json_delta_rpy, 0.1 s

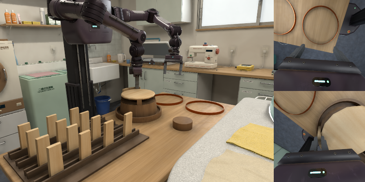R 377 36 136, -8 8 -99, 63 -77 -11, 11. L 450 357 171, 1 -21 -98, -100 -4 0, 100. Base. Camera 1020 -853 401, -57 78 -26, 81 58 -3

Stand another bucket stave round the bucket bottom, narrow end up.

{"right": {"grip": 0.24}}
